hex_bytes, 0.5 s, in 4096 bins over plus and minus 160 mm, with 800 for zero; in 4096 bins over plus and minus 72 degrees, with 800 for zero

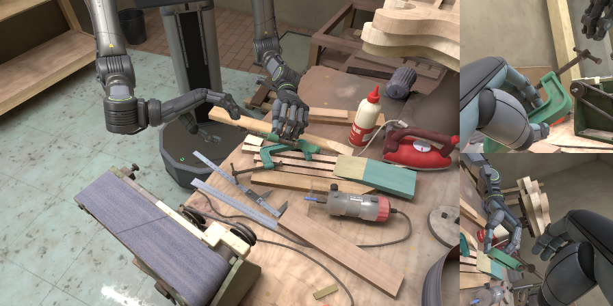R -52 533 565, 74 65 -20, 60 -48 64, 56, tips 18 19 148, 25 92 149, 4 92 149, -14 92 145, -33 95 130. L 94 636 625, -31 54 -78, -27 74 61, 20, tips 17 -37 148, 25 -75 148, 5 -74 149, -16 -74 145, -33 -73 129. Camera 1495, -5 75 66, 100 7 0

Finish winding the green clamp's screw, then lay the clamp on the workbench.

8248E9A3C82D8338DCABD7FE87280B80078A80B80177F7FF7FD77680080179C8008018007FD800800800F678008008008037EE8098008008007FF80E800800800800
